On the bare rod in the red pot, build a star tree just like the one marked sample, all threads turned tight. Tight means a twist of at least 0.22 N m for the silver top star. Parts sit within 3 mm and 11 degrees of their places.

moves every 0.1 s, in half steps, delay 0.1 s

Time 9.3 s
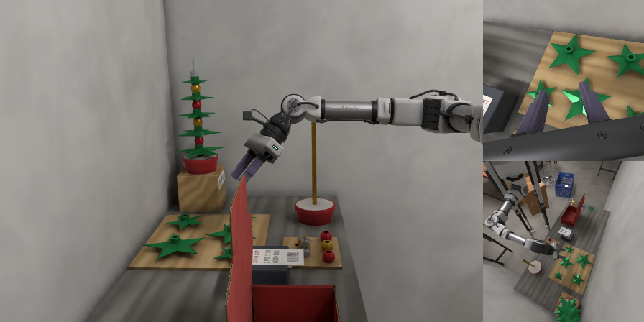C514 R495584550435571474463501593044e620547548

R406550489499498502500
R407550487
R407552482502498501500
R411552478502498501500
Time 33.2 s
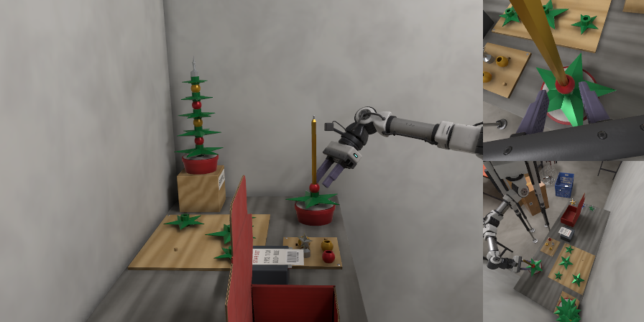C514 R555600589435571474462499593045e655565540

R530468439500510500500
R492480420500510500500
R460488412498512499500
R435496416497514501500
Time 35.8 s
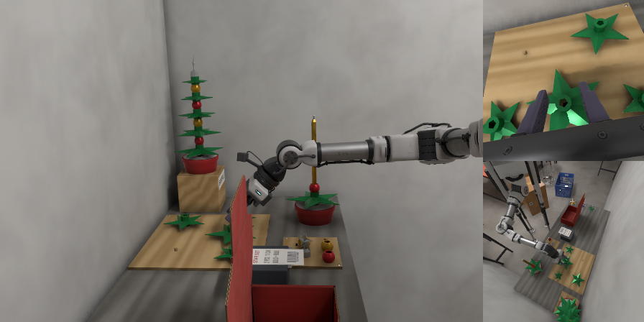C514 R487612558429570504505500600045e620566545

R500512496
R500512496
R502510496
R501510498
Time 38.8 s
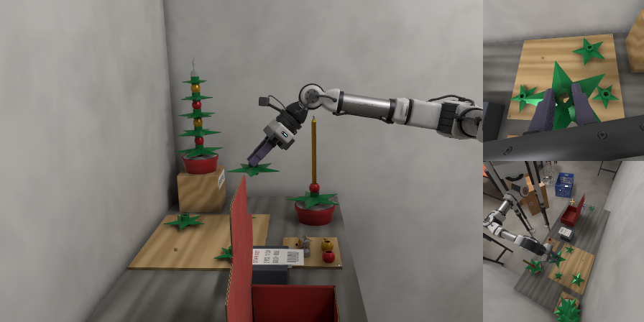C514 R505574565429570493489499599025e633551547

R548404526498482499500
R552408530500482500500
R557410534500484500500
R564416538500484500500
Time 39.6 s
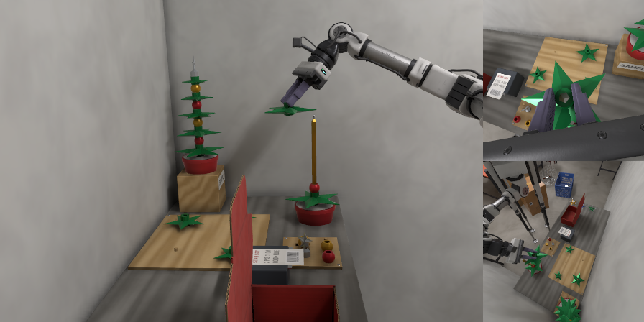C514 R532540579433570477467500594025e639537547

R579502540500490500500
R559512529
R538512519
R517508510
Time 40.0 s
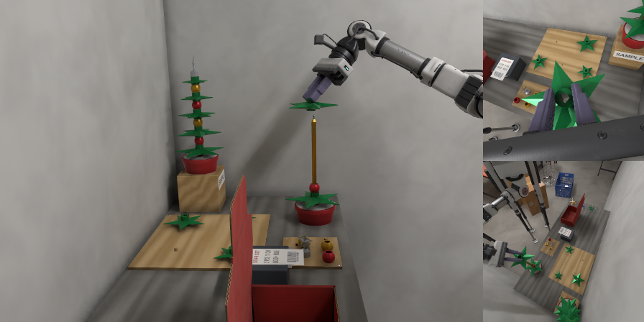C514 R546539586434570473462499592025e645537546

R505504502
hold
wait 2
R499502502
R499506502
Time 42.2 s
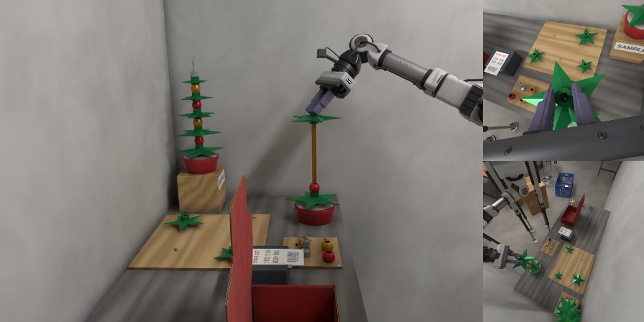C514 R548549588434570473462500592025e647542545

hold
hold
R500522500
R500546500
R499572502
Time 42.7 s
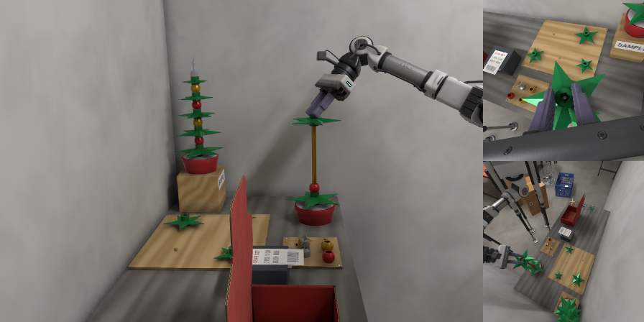C514 R548552588434571473462499592025e647543545

R500586500
R500594500
R500594500
R500594500
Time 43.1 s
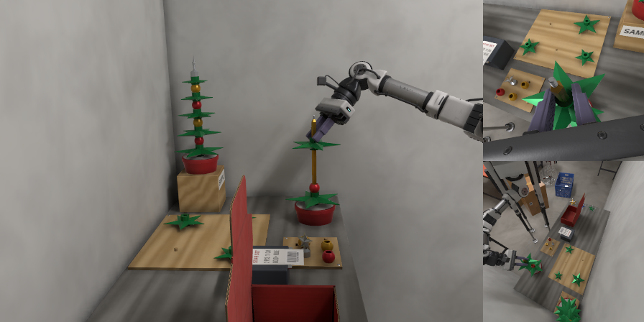C514 R548570588434570473462500592025e650553544

R500590500
R500576500
R500560500
R500540500
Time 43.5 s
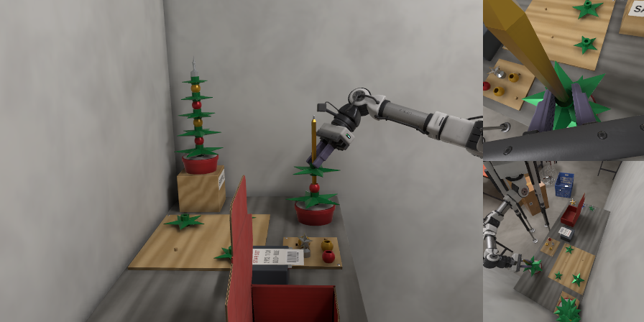C514 R548588588434570473462500592025e651563542

R500528500
hold
hold
hold
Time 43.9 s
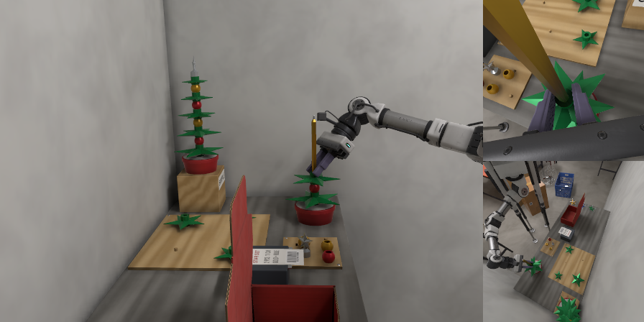C514 R548593587434571473462500592025e651567541

R500500500
R500500500498502499519
hold
R500500500500500500500
hold
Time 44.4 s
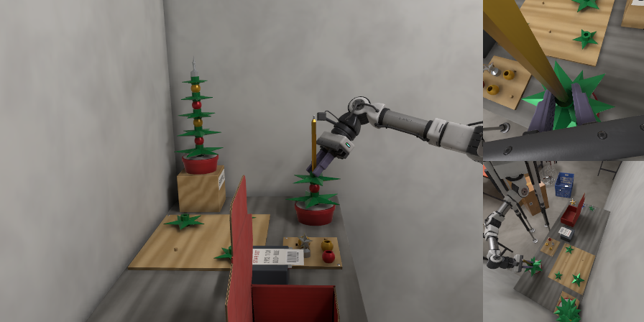C514 R548593587434571473462500593030e651566541

hold
hold
R504498502
R521494503
R540488498
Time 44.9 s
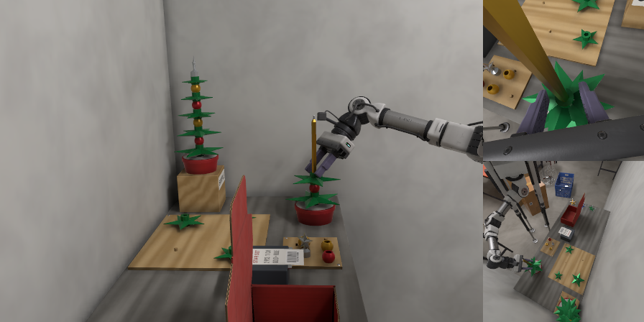C514 R548593588435571473462500593044e651566541

R554482478500498500500
R555482450500494500500
R539484423500492500500
R516488406500492500500
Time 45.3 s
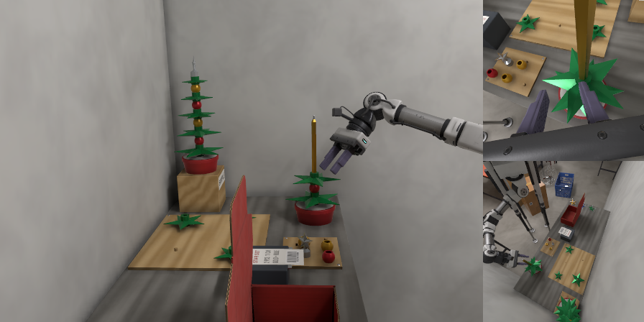C514 R559589581435571472460500592044e660567537

R492498400498490499500
R477510400498488499500
R468526405498488499500
R466540410500488500500
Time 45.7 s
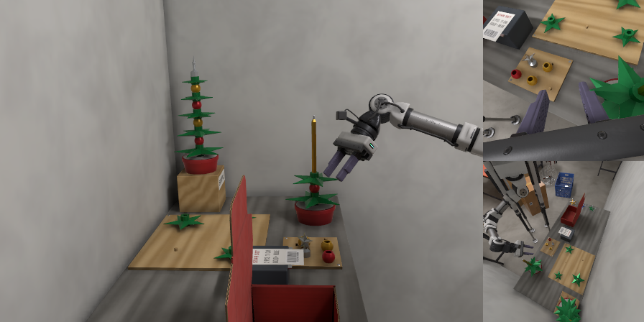C514 R558589563437571468455500589044e667571532

R468552415500488500500
R470560421500490500500
R474566427498490499500
R478570431498492499500
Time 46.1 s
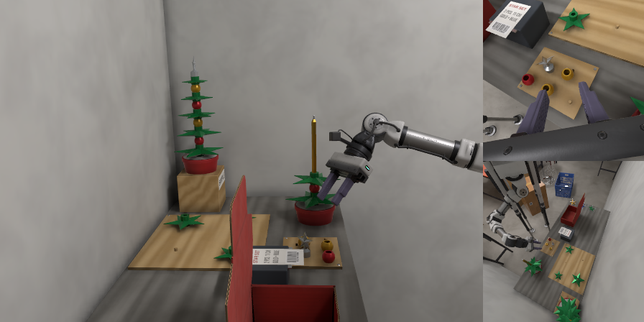C514 R550601543440571463447500585044e667579529

R483566440500494500500
R488558449500494500500
R492544464
R495528476
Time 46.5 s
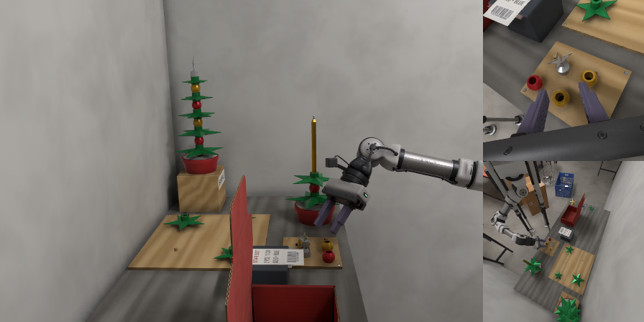C514 R547614530442571460443500582044e666586525

R499514488
hold
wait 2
R500502500
R501506498502500501500
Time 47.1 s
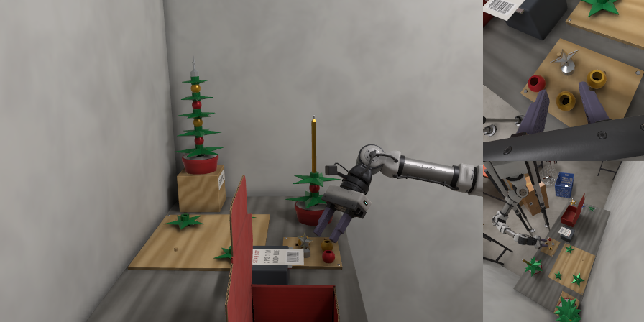C514 R546617528442571460443500582044e666588523

R501510498
R500510500
R500510500
R500510500
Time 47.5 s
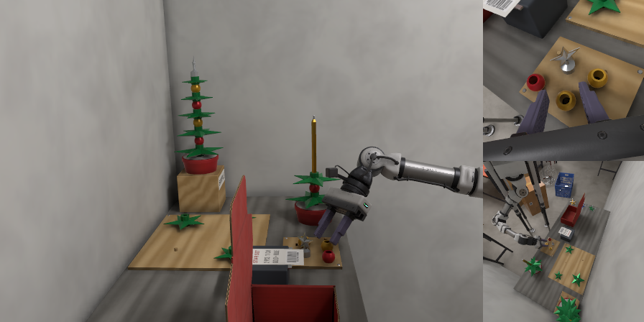C514 R546619528442571460443499582044e666589523

R500512500
R502512501
R502510501
R500510500
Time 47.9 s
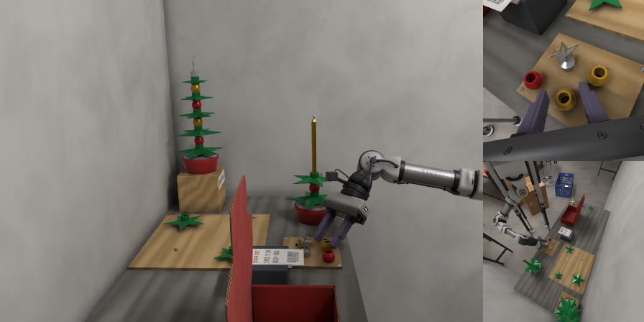C514 R546621528442571460443500582044e666590522

R500510500
R500510500e497512492
R500508500e498510495
hold
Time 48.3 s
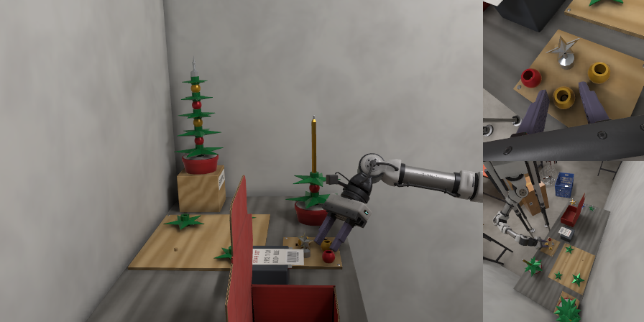C514 R547623528442571460443500582044e666591521

R500502500
hold
R500500500500500500476
hold
R500500500
hold
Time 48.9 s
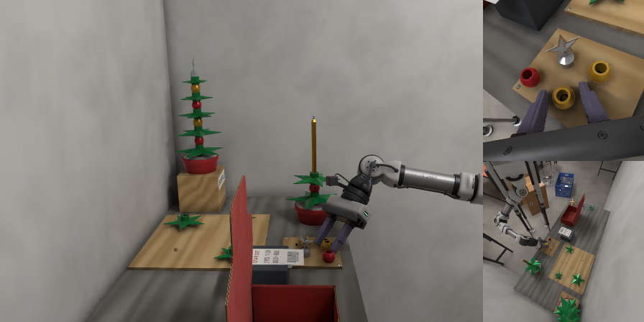C514 R547624528442571460443500582044e666592521

hold
hold
hold
hold
R501476503
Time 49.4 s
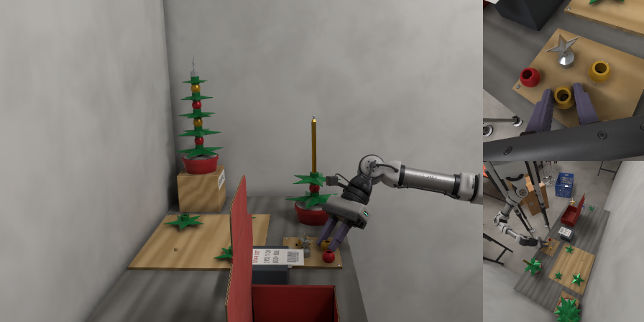C514 R547624528442571460443500582029e666592521

R500450509
R500426524500502500500
R501412542
R500404553500504500500
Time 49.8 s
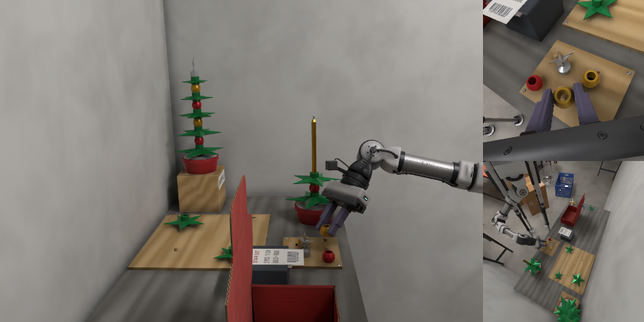C514 R547612532442571461444500583029e666587524

R501402557500506500500
R499402556499508502500
R498404558499508502500
R498404558500510500500
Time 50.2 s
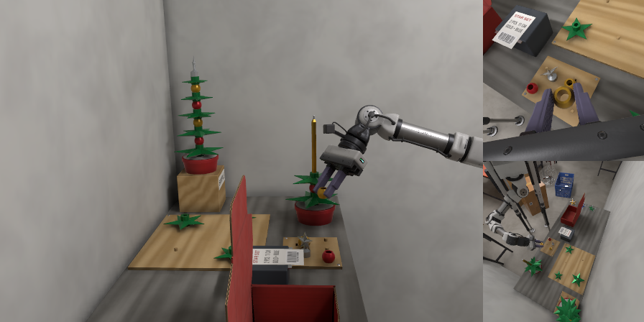C514 R547591544440571463447500585029e664576532

R499404556500510500500
R500404559500510500500
R500406559500508500500
R498406563500508500500
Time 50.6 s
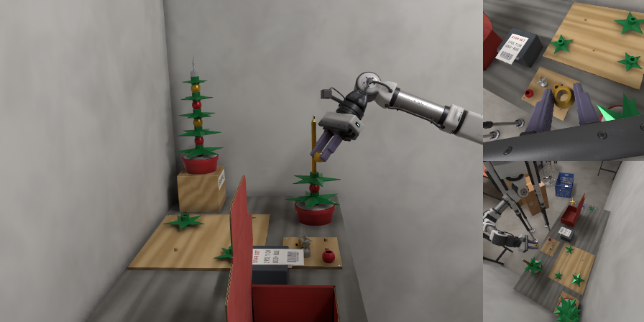C514 R547573555438571467453500588029e661563538

R499410565500508500500
R501414571500508500500
R502422578501508503500
R504444583502506501500
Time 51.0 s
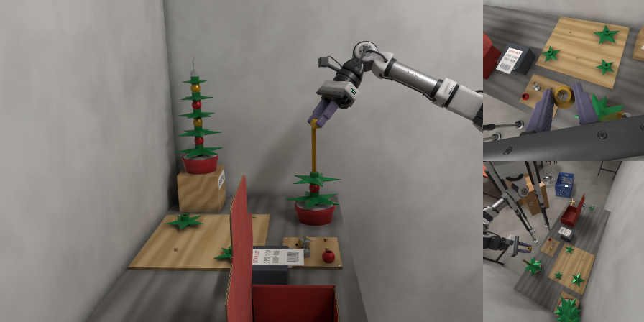C514 R547552571436571471458500591029e655550543

R506466579500506500500
R504486563
R505500544
R503504523
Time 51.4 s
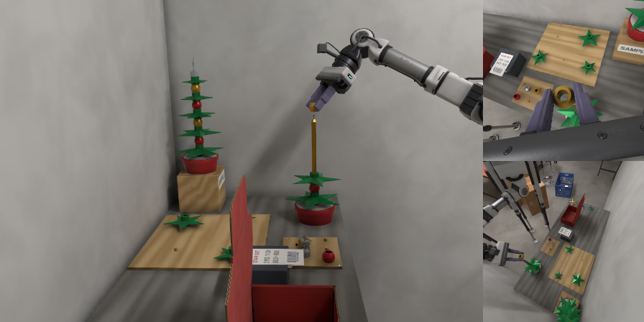C514 R548545586435571472461500592029e647542545

hold
hold
hold
R498502499
R497504501
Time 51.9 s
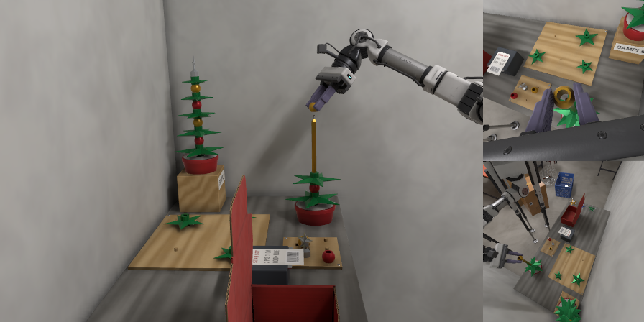C514 R548546588435571473462500592029e646541546

R497508501
R498510499
R500510500
R500510500
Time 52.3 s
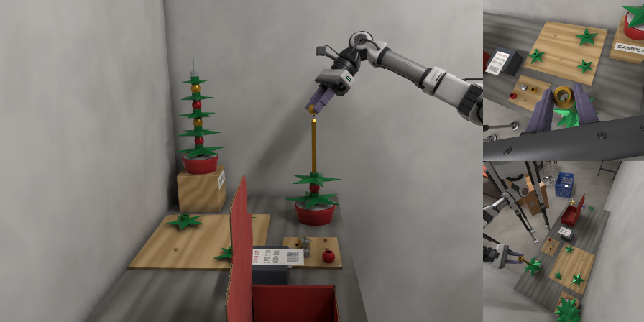C514 R548547588435571473462500592029e646542546

R500510500
R500512500
R500512500
R500510500
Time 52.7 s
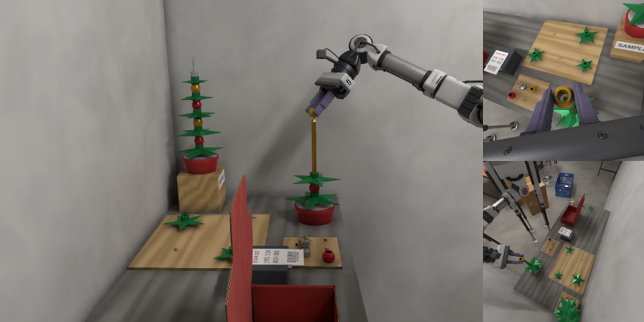C514 R548549588435571473461500592029e646543546

R500510500
R500512500
R500512500
R502510501
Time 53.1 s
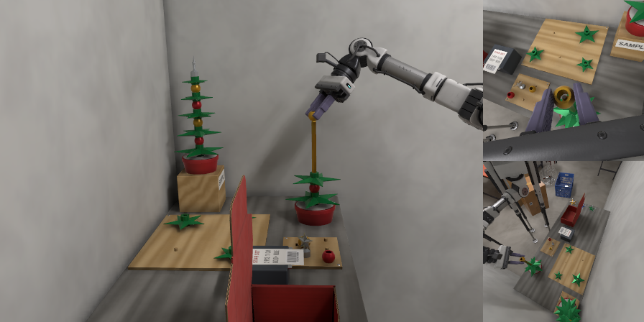C514 R548552587435571473461500592029e647545545

R502510501
R500510500
R500508500
hold
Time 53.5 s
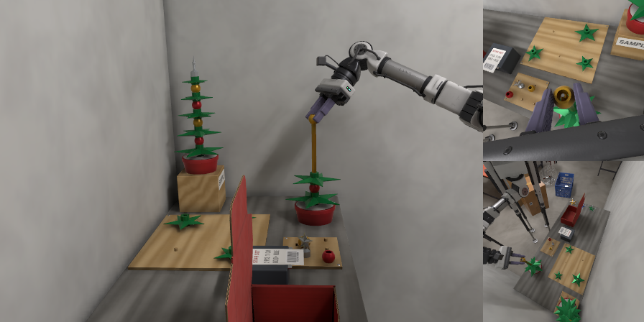C514 R548554588435571473462500592029e647546545

hold
hold
R500524500
R500550500
R499574502
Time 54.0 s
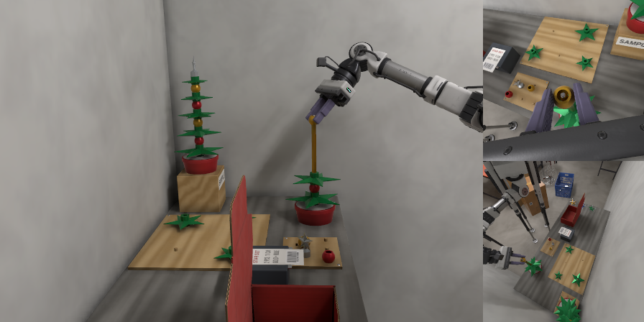C514 R548556588435571473462500592029e648547545

R499588502
R500596500
R500594500
R500580500
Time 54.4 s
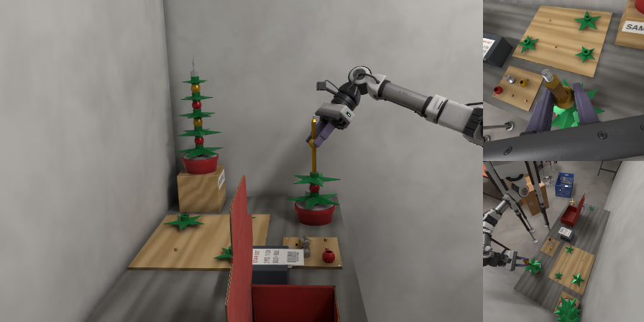C514 R548574588435571473461500592029e649557543

R500562500
R500542500
R500528500
R500514500
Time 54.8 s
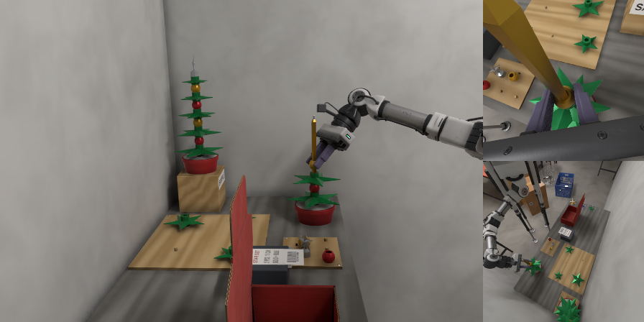C514 R548588588435571473461500592029e650565542

hold
R500500500
hold
R500500500500500500515
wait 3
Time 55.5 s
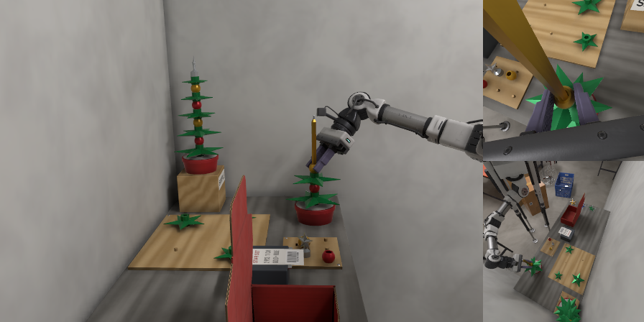C514 R548590588435571473461500592029e650566541

hold
hold
R503498503
R517490510
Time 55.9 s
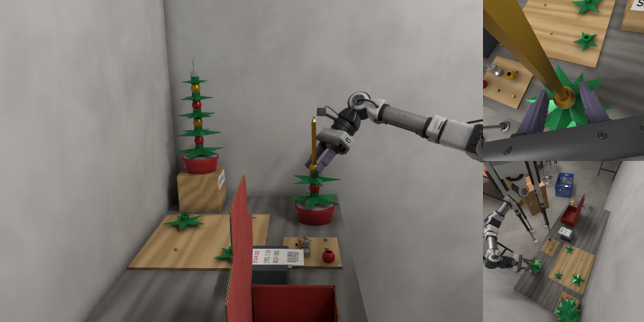C514 R548590588435571473461500592044e650566541

R534476522
R544454539500504500500
R540436553500510500500
R515420555500514500500
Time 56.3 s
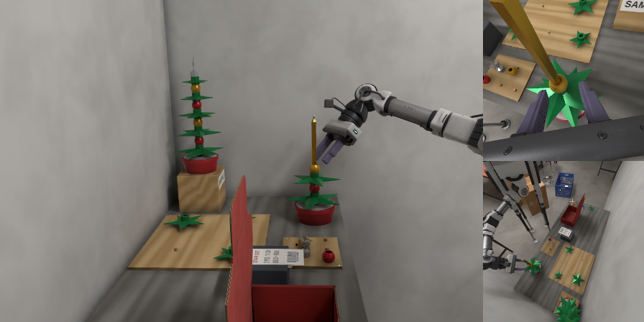C514 R555583594434571474463500593044e651562542

R484412550500514500500
R454412539500516500500
R436418526500518500500
R422426513500518500500
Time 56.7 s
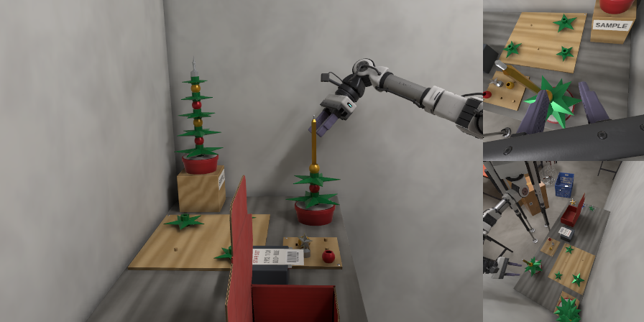C514 R550565603432571481474500597044e646550545

R413434503500520500500
R406446495502520501500
R402458489502520501500
R398474483500522500500
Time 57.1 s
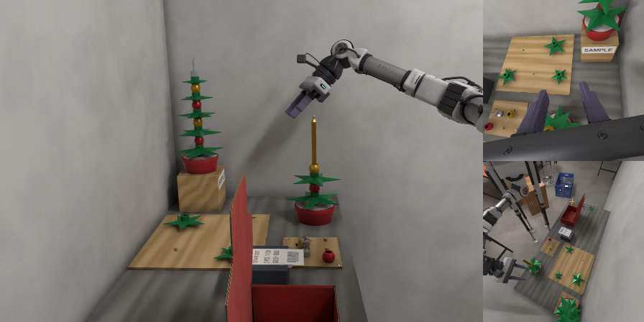C514 R531551604430571491488500599044e634540548

R396486478500522500500
R396506473502522501500
R399520470502522501500
R406538471500522500500
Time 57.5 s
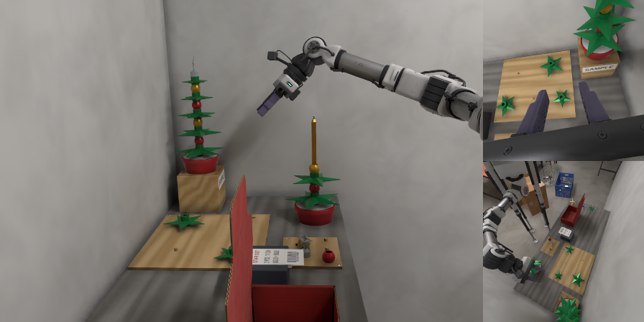C514 R512549600430571501501500600044e623536548

R410550471500522500500
R416562471500522500500
R423570472500522500500
R427576476502522501500
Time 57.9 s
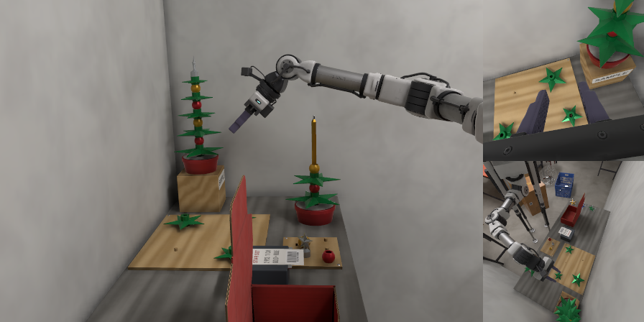C514 R491561593431571513519500598044e614537548

R433580479502520501500
R436584482500520500500
R439588484500520500500
R439590484500518500500
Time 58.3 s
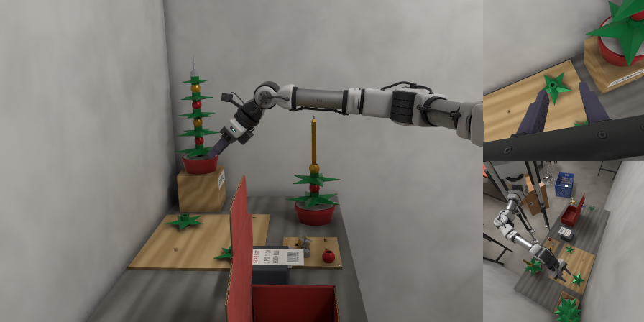C514 R476578588434571524534500594044e603541546

R441590489500518500500
R442590492500516500500
R444592493502514501500
R450584493502512501500
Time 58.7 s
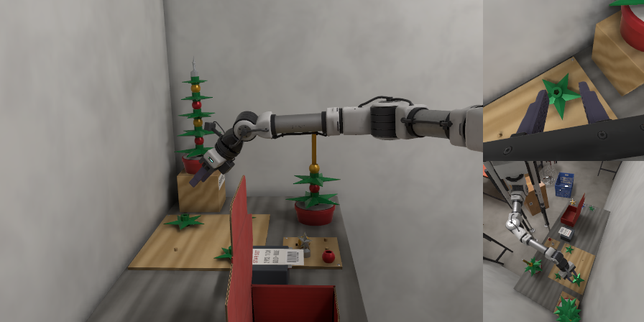C514 R464597586437571531544500590044e589548541

R456572496500510500500
R468554499500506500500
R478538499
R488518501
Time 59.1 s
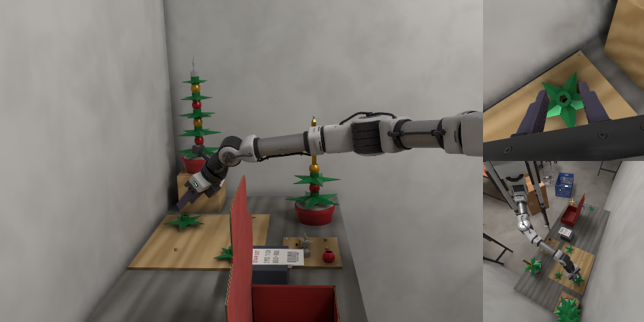C514 R456610584439571535549500587044e577555534

hold
R500500500
hold
hold
R498504499
